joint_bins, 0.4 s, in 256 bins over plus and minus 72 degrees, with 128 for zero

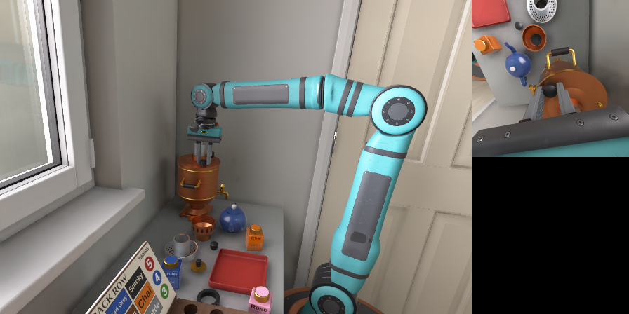R joints -11 -9 107 0 82 71, 556 99 241, 0 0 -100, 86 51 0, 25. Camera -66 806 558, 54 -79 -30, -81 -58 8

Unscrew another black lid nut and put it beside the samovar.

128 128 128 127 128 55 0
